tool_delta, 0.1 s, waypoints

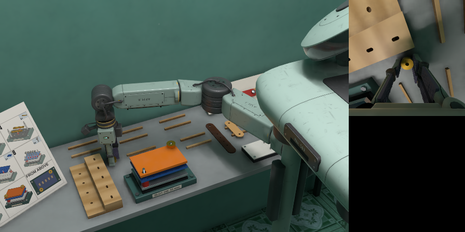R -262 974 1178, 0 100 0, -3 0 100, 27. Base. Camera 1774, -3 57 82, 100 5 0

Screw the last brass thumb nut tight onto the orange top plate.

R499498477500500498490 B500500500
